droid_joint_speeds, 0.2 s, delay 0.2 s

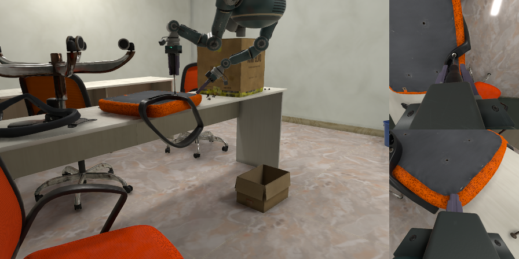R joints 6 -12 -43 56 1 -24 -8, 305 131 832, 46 53 -71, 76 -65 0, 0. L joints 25 -11 54 111 -30 -115 -139, 241 355 960, 0 0 -100, -97 -25 0, 30. Torso joints 705. Camera -1031 1351 1075, 72 -64 -25, -67 -74 -1

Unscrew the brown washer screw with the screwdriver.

[0.00, 0.00, 0.00, 0.00, 0.00, 0.00, 0.00, 1.00, 0.00, 0.03, 0.02, -0.02, 0.02, 0.01, -0.01, 1.00, 0.000]
